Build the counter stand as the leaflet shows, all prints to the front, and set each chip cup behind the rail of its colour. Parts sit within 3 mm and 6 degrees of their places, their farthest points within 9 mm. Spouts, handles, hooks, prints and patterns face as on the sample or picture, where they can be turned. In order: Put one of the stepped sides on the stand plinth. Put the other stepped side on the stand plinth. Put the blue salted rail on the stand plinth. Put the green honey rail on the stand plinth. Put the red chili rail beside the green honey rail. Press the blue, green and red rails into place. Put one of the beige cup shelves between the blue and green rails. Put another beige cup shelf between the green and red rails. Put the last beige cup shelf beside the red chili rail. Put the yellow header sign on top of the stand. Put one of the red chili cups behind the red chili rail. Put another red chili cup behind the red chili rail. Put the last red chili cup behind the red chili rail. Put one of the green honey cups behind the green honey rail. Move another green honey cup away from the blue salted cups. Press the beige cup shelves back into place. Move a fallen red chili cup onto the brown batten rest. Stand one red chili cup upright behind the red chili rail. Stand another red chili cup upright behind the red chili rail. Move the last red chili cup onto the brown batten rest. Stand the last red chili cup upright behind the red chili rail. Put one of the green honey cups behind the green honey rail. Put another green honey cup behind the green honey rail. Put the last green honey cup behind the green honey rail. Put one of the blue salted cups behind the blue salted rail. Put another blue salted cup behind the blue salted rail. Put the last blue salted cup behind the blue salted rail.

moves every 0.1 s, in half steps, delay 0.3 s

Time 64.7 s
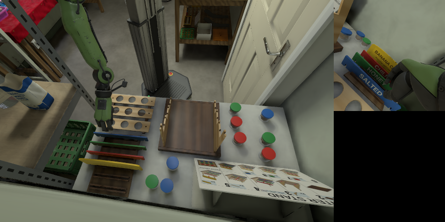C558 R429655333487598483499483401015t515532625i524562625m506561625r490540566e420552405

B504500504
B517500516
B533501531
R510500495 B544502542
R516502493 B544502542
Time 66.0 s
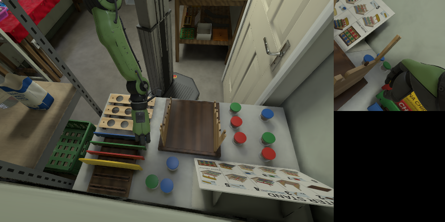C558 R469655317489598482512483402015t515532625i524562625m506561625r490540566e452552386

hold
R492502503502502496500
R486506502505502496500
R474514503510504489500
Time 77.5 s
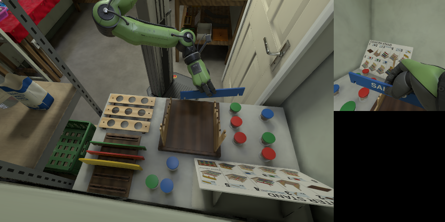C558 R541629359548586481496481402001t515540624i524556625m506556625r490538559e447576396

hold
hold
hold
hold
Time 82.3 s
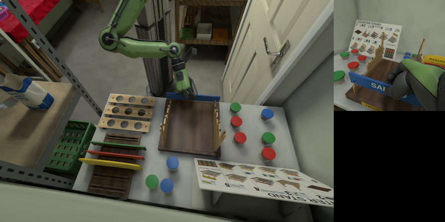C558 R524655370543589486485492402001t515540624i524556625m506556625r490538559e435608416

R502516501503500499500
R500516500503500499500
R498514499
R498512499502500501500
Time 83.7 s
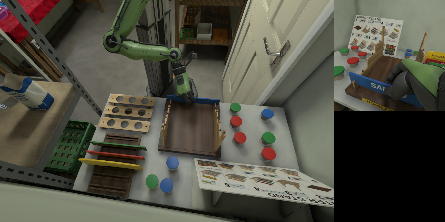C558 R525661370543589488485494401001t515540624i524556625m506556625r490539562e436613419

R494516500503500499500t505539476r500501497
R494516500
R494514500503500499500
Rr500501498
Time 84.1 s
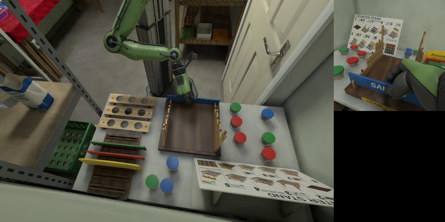C558 R525663370543590489484495401000t516541623i525556625m507555624r490540560e436614420

hold
hold
hold
hold
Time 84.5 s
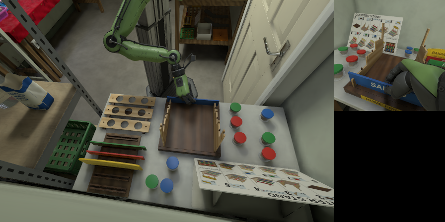C558 R524664370544589489484496401000t516541624i525555625m507555624r490542556e436614421

Rt502521491i496489496m498490495
Rt500499500i500499500m500499500
Rt500499500i500501500m500501500
Rt500498500i501502500m501502500
Rt499498499i500504499m500504499
Rt499495500i500505500m500505500r500499502
Rt499494500i499504500m499503500r500499505
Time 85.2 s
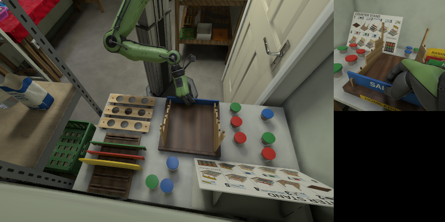C558 R524665370544589490484496401005t517538624i525557626m507557625r490542556e436614421

Rt499496501r500498506
R500494500501500498500i499500500m499500501r500499506
R499486502500500496500r500500505
R499478502499498493500r500500503
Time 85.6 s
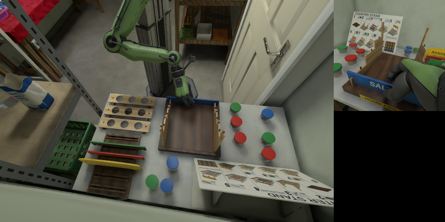C558 R524665370544589490484496401015t516532624i525562625m507561625r490541561e436614421

R499472502499498493500
R500470500499500493500
R500470500499500493500
R490470498497500501500
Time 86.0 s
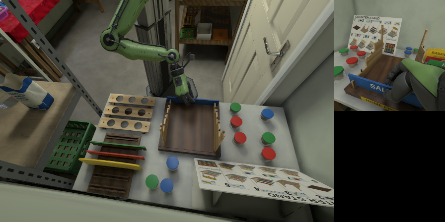C558 R524661370548587489485496401015t515532625i524562625m506561626r490540566e433608417

R476472495492502514500
R460474488489504526500
R447480482486506533500
R437482479486508535500
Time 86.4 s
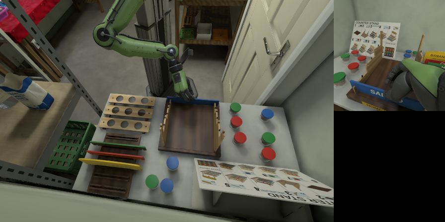C558 R521654369546588487484493402015t515532625i524562625m506561626r490540566e431597410

R432488476486510535500
R428492475486510535500
R423498471487512536500
R420510463487510536500
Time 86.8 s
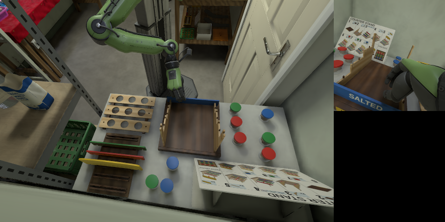C558 R508651364523594476482480404015t515532625i524562625m506561626r490540566e432584401

R415524454491508533500
R417534451495504528500
R425542450500502522500
R441540459505498515500
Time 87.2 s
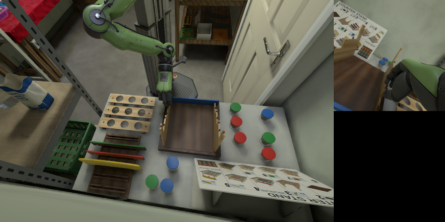C558 R491653356498594467482467407015t515532625i524562625m506561626r490540566e436573396

R459530472505498509500
R476516484502498505500
hold
hold
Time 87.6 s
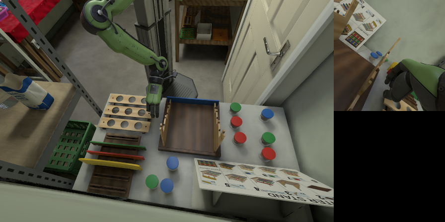C558 R478661348487594468487466407015t515532625i524562625m506561626r490540566e437570394

hold
hold
R500498500
R500490500e497492501
R500474500e497476503
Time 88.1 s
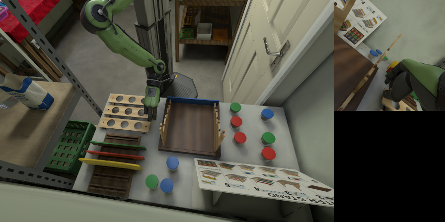C558 R477661347486594468487466407015t515532625i524562625m506561626r490540566e437570394

R500456500e503458499
R499446502e507446494
R499444502e506446496
R500452500e500454500
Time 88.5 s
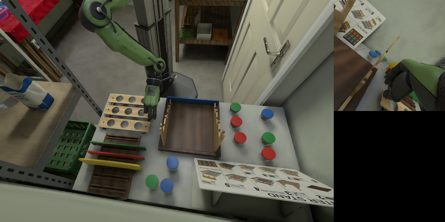C558 R477657347486594468487466407015t515532625i524562625m506561626r490540566e437565394

R500464500e493466506
Re493484506
hold
R500502500
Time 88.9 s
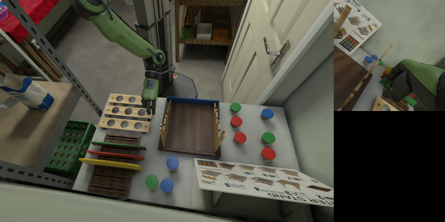C558 R477647347486594468487466407015t515532625i524562625m506561626r490540566e437555394

hold
hold
B501500499
B507500494
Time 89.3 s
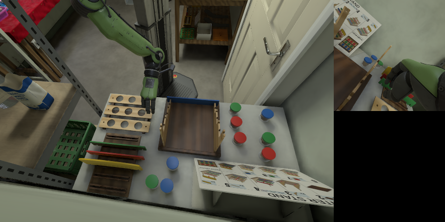C558 R477646347486594468487466407015t515532625i524562625m506561626r490540566e438555394

B520500483
B535499470
R504502495 B548498460
B557498453
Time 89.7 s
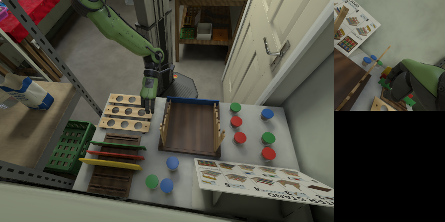C558 R475646346486594468485466407015t515532625i524562625m506561626r490540566e438555393

R501502498 B562497449
B563497446
B560497447
B553498454
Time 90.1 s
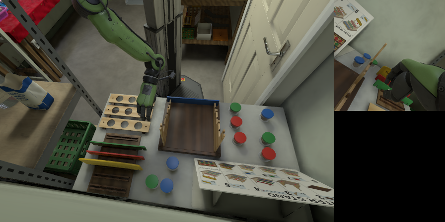C558 R472646336481594470473466410015t515532625i524562625m506561626r490540566e441554387

B543498462
B531499473
B517500486
R500496502
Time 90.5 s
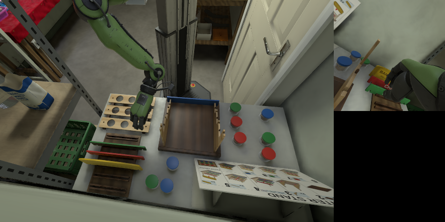C558 R466647326477594473461466414015t515532625i524562625m506561626r490540566e442554382

hold
hold
hold
hold
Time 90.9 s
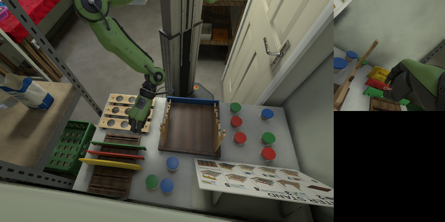C558 R465646325477594474459466415015t515532625i524562625m506561626r490540566e443555382

hold
hold
R498500502
R494506498502498500500
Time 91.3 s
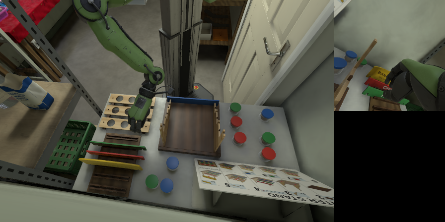C558 R465646325477594474459466415015t515532625i524562625m506561626r490540566e442555382

R489514491504496498500
R479524484506494496500
R469532480510492495500
R463538477513490493500
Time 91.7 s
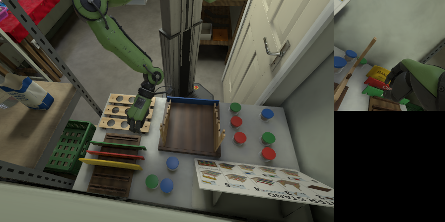C558 R463648324478594475460467414015t515532625i524562625m506561626r490540566e443554381

R462538475513488491500
R461532477513488489500
R463526477513488487500
R467522480511488487500
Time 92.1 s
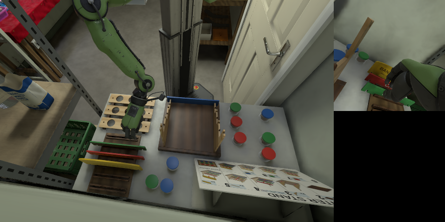C558 R456655320484597481464477410015t515532625i524562625m506561626r490540566e441556383

R467520484511488485500
R467516488509488483500
R469510490507490482500
R471508490505490482500
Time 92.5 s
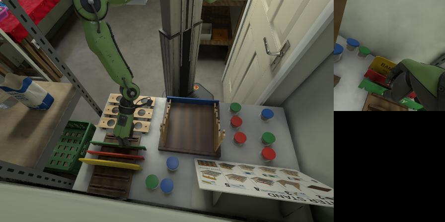C558 R449660316495599489471488405015t515532625i524562625m506561626r490540566e441555383

R472504492503490480500
R472504496502490478500
R472502500500490478500
R472502502496492478500
